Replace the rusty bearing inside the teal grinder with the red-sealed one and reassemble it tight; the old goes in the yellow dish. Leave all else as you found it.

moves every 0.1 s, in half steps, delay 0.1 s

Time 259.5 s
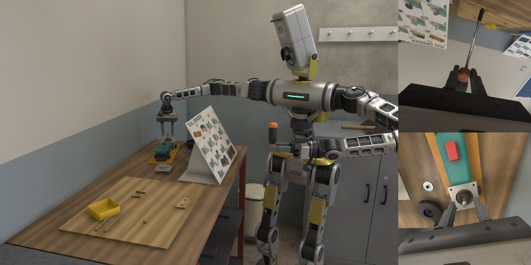C516 R451628682500600500400500506042e520562698 L561594530401500515485500401026e684577506

R500518500
hold
hold
hold
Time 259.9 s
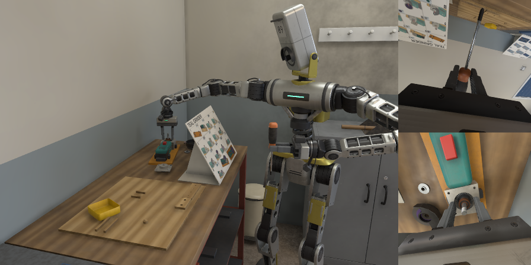C516 R451633682500600500400500507042e519562697 L561594530401500515485500401026e684577506

R500500500500500500460
R500500500500500500460
R500500500500500500466
hold
R500490500
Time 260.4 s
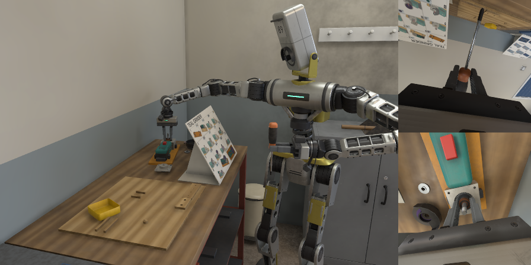C516 R451633682500600500400500507025e519562697 L561594530401500515485500401026e684577506

R500476500
R500458500e510506507
R502440501
R505442518
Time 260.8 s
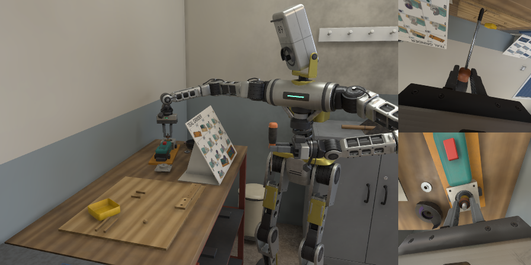C516 R451628682500600500400500506025e520562698 L561594530401500515485500401026e684577506

R513464549
R520486578
R527496601e537510524
R530510608
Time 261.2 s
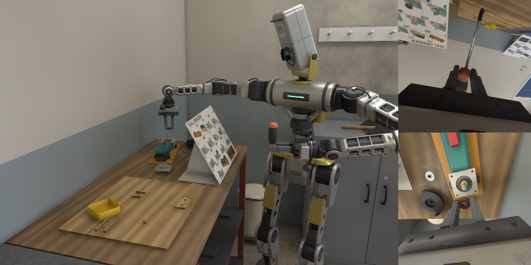C516 R454619694500600500400500507025e527563703 L561594530401500515485500401026e684577506

R528530602
R521556581
R513584549e503520499
R505596525e496528492
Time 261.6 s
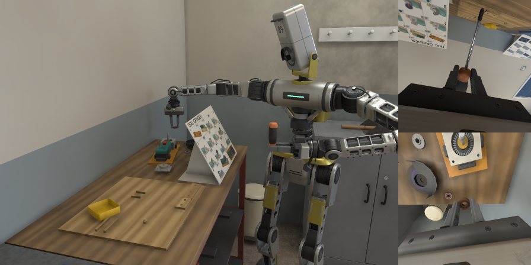C516 R459628714501600500400501507025e530566705 L561594530401500515485500401026e684577506

R502588508
R501568503
R500548500
R498528499
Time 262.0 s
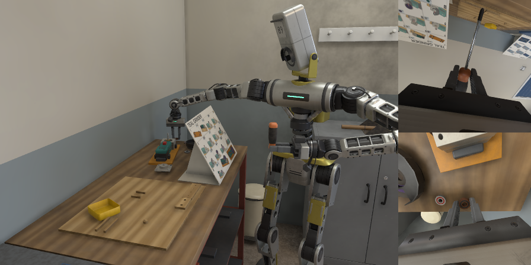C516 R460645716501600500400501507025e527570702 L561594530401500515485500401026e684577506

R500512500
hold
hold
R500500500500500500517
